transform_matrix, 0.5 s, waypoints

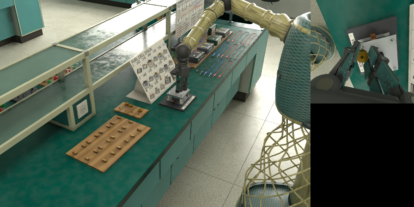R 672 -240 964, 0 0 -100, 56 -83 0, 21. Base. Camera 674 1483 1934, 8 -84 -53, -100 -9 0
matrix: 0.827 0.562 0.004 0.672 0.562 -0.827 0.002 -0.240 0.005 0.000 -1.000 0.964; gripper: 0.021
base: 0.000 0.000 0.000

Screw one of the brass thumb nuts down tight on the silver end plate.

matrix: 0.812 0.583 0.002 0.673 0.583 -0.812 0.003 -0.240 0.003 -0.001 -1.000 0.951; gripper: 0.017
